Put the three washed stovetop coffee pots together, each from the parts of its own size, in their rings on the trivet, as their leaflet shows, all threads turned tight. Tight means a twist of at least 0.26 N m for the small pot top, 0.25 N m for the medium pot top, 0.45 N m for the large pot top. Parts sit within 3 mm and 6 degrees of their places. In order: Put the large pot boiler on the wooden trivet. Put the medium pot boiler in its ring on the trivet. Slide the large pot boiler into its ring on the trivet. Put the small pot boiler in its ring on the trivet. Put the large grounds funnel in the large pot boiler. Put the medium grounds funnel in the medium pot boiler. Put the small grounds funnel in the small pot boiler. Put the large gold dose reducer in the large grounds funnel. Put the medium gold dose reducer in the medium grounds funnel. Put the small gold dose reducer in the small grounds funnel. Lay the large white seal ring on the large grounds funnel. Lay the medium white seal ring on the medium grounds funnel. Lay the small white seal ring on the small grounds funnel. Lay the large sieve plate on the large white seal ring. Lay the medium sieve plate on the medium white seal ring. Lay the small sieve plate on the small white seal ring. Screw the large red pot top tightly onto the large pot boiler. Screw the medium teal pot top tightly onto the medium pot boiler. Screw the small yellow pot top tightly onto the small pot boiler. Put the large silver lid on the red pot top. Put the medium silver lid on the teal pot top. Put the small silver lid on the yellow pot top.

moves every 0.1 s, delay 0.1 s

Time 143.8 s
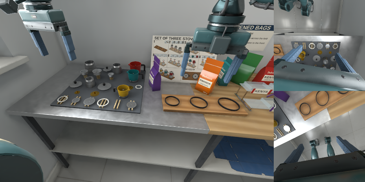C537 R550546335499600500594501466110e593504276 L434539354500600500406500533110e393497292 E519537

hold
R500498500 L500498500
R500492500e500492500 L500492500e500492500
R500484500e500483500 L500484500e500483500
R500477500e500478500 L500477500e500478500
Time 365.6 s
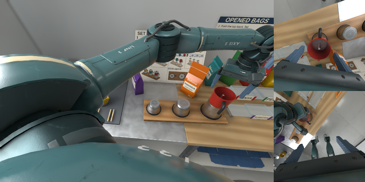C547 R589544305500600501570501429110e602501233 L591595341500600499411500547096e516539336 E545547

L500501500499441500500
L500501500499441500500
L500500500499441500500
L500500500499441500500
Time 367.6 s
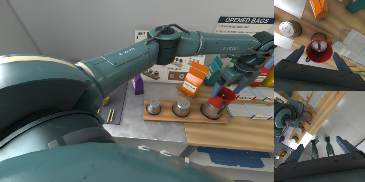C547 R589544305500600501570501429110e602501233 L591600341500600499598500518096e516541335 E545547

L501510500
L500505500500500499460
L500502500500500500460
L500500500500500500460
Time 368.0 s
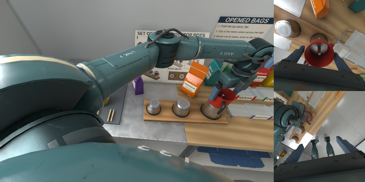C547 R589544305500600501570501429110e602501233 L591604341500600499598500519091e516543335 E545547

L500500499500500500460
L500500500500500500490
L500500500500500500490
L500500500500500500490
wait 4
L500501499500506500500
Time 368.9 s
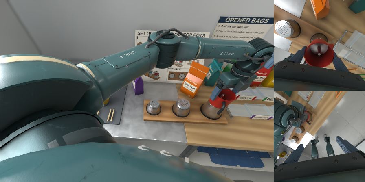C547 R589544305500600501570501429110e602501233 L591604341500600499598500519082e516544335 E545547

L500504499500516500500
L500507500500528500500
L500510500500539500500
L500512499501546500500
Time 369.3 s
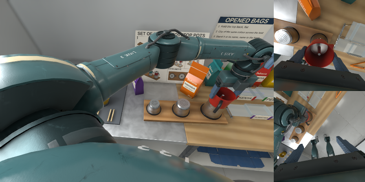C547 R589544305500600501570501429110e602501233 L591604341500600499599500489082e517544335 E545547

L500514499501548500500
L500515499501549500500
L499516499501550500500
L499516499501550501500
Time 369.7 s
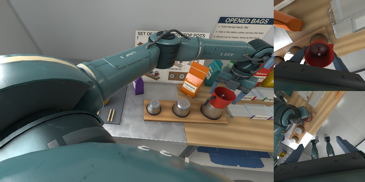C547 R589544305500600501570501429110e603501233 L592605341501600500569499427082e517544335 E545547

L499516499500549502500
L499516499500548502500
L499516499501549501500
L499516499501549501500
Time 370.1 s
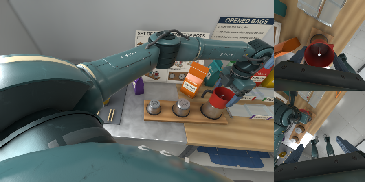C547 R589544305500600501570501429110e603501233 L592605341501600500495500400082e517544335 E545547

L499516499500549501500
L499516499500549502500
L499516500501549502500
L499516500501549502500
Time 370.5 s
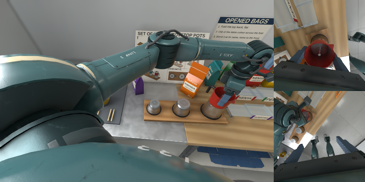C547 R589544305500600501570501429110e603501233 L592605341501600500437501422082e517544335 E545547

L499516500501549502500
L499516500500549502500
L499516500500549501500
L498516500501548501500
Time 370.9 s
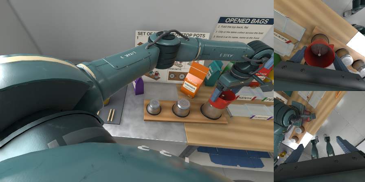C547 R589544305500600501570501429110e603501233 L592606341502600499400501492082e517544336 E545547

L499516500501548502500
L499516500501546502500
L498517500501542502500
L499517500501536502500
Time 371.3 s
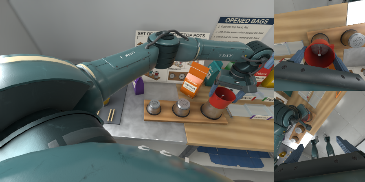C547 R589544305500600501570501429110e603501233 L592606341502600499413502549082e517544336 E545547

L499516500501531502500
L499516500500525502500
L499516500500521502500
L499517499500517501500
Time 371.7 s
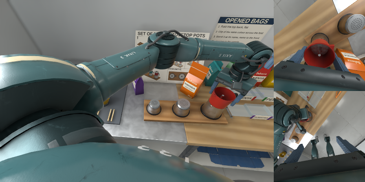C547 R589544305500600501570501429110e603501233 L592606341501600499438502578082e517544336 E545547

L498517499500513501500
L498516500500509502500
L498516500
L498516500501504502500
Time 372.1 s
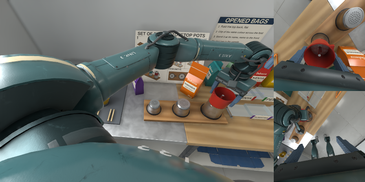C547 R589544305500600501570501429110e603501233 L592606341502600498448502585082e517545336 E545547

hold
L499515500
L499510500501502502500
L498504500500500503512
L498501500
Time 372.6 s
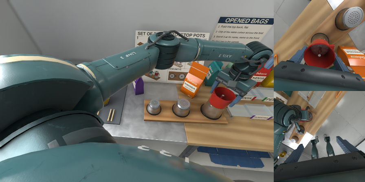C547 R589544305500600501570501429110e602501233 L592606341501600499449501586082e517544335 E545547

hold
hold
L500499500501500500500
L500499501
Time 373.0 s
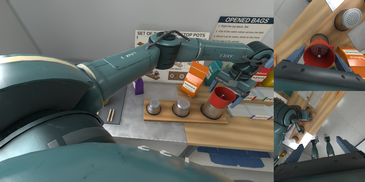C547 R589544305500600501570501429110e602501233 L591606341499600499448500586094e517544335 E545547

L500497501
L500497500
hold
hold
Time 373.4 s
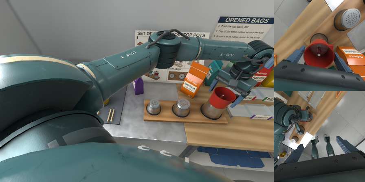C547 R589544305500600501570501429110e602501233 L591605341499600499448500586094e517544335 E545547

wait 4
L500501499
hold
hold
L500491500
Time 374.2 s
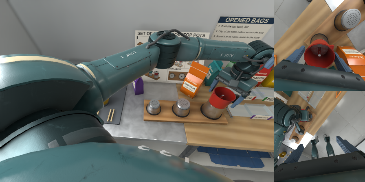C547 R589544305500600501570501429110e602501233 L591606341499600499448500586094e517544335 E545547

L500480500
L499467501500499500500
L494459501500497500500
L479462502500487500500
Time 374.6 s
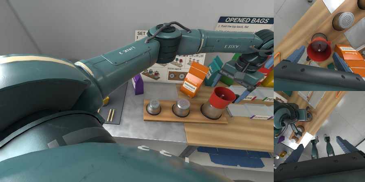C547 R589544305500600501570501429110e602501233 L590595341499600499447500585094e516540335 E545547

L464469504500477500492
L454478507499470500500
L450483508499467500500
L449487509499466500500
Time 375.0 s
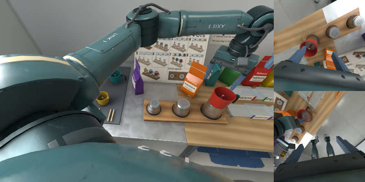C547 R589544305500600501570501429110e602501233 L575583343500600500422500562086e503533345 E545547

L449489510499466501500
L449492512499465501500
L449494514499465501500
L449495516499465500500
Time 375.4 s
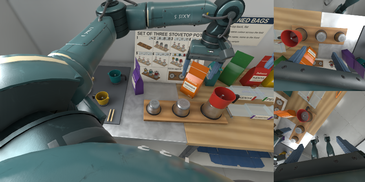C547 R589544305500600501570501429110e602501233 L551578348499600500400499510086e477531355 E545547

L449496517499464500500
L450498518499464501500
L452499519499465501500e452498498
L452500521500464500500e452499495
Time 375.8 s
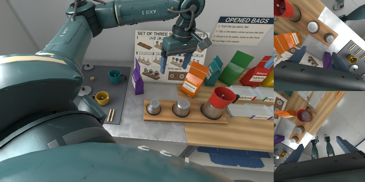C547 R589544305500600501570501429110e602501233 L532577355499600499407499464086e460531357 E545547

L452501522500464500500
L453502524499465501500
L453504526499465501500
L454506527500465500500
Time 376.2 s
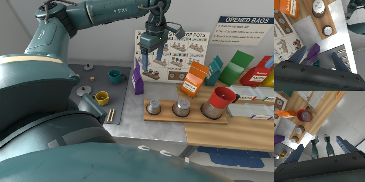C547 R589544305500600501570501429110e602501233 L509577366499600499443499418086e436533353 E545547

L456508527500465500500
L457510528500466501500
L458512530500467501500
L459515531500467500500
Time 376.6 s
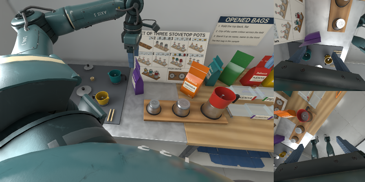C547 R589544305500600501570501429110e602501233 L492580376499600499485499401086e426535348 E545547

L461517530500468500500
L463522530501469500500
L466526530501471500500
L470532528500474500500
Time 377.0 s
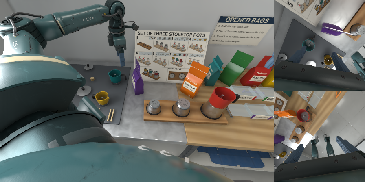C547 R589544305500600501570501429110e602501233 L476589389500600499532500405086e418538344 E545547

L475536524500478500500
L482537517501484501500
L489534510501490501500
L495527505
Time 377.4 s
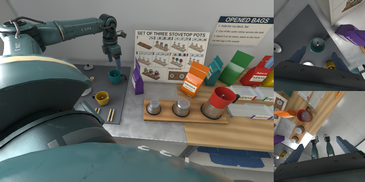C547 R589544305500600501570501429110e602501233 L466606398499600499559500420086e417540343 E545547

L498518502500499500500
L500509501
hold
hold
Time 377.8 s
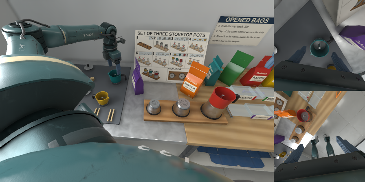C547 R589544305500600501570501429110e602501233 L465611399499600499560500420086e418541344 E545547

hold
hold
hold
L500499500
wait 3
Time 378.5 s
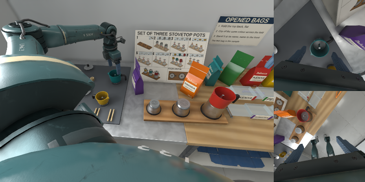C547 R589544305500600501570501429110e602501233 L465610399499600499560500420086e418541344 E545547

L500504499500497499500
L499508498500494499500
L499512498500493500500
L499515499500493500500
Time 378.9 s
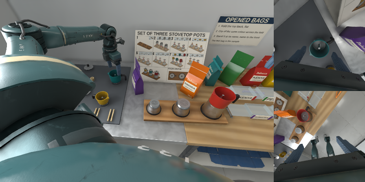C547 R589544305500600501570501429110e602501233 L465613399500600499564500424086e418541343 E545547

L499517499
L500516500e503500503
L500513500e503498503
L500508500
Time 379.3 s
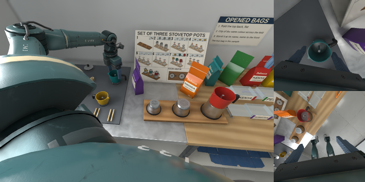C547 R589544305500600501570501429110e602501233 L465620398500600499568500427086e419542344 E545547

L500504500
L500502500
hold
hold
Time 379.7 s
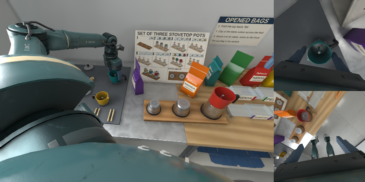C547 R589544305500600501570501429110e602501233 L465621398500600499568500427086e419542344 E545547

L500500500500500500460
L500500500500500500460
L500500500500500500460
L500500500500500500460
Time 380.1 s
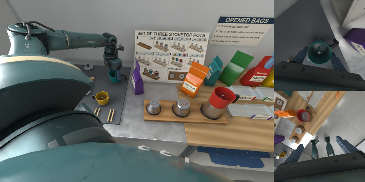C547 R589544305500600501570501429110e602501233 L465621398500600499568500427073e419542344 E545547

L500500500500500500490
L500500500500500500490
L500500500500500500490
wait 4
L500490500
L500479499
L501465498
